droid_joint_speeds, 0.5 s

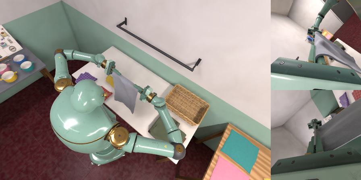R joints 91 66 -93 124 -11 37 10, 371 -78 495, 0 100 -3, -40 -3 -92, 3. L joints 92 67 -94 125 -10 36 11, 371 80 494, 1 -100 -4, -41 3 -91, 5. Torso joints 428. Base. Camera -42 -366 1288, 42 29 -86, 64 -76 6

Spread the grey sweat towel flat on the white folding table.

[0.38, -0.03, -0.45, 0.00, 0.35, 0.01, 1.47, 0.99, 0.41, -0.04, -0.48, 0.00, 0.38, 0.02, 1.44, 0.94, 0.001, 0.000, 0.000, 0.000]
